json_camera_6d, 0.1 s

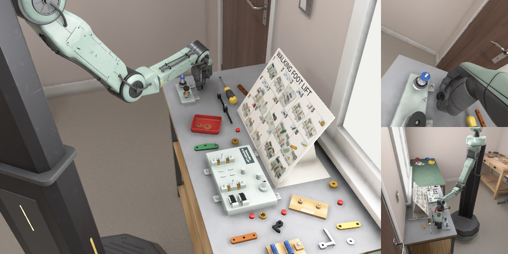R 41 -189 1665, 5 74 67, 19 -66 73, 29, tips 19 32 149, 31 80 150, 8 80 150, -13 49 80. Base. Camera 965, -5 -76 -65
{"arm": {"position": [0.041, -0.189, 1.665], "rotation": [-0.981, -0.086, 0.173, 0.185, -0.663, 0.726], "gripper": 0.029, "thumb": [0.019, 0.032, 0.149], "index": [0.031, 0.080, 0.150], "middle": [0.008, 0.080, 0.150], "ring": [-0.013, 0.049, 0.080]}, "base": [0.000, 0.000, 0.000]}

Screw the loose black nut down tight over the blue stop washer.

{"arm": {"position": [0.042, -0.182, 1.672], "rotation": [-0.981, -0.085, 0.173, 0.186, -0.664, 0.725], "gripper": 0.020, "thumb": [0.020, 0.037, 0.147], "index": [0.031, 0.078, 0.150], "middle": [0.008, 0.078, 0.149], "ring": [-0.013, 0.049, 0.078]}, "base": [0.000, 0.000, 0.000]}
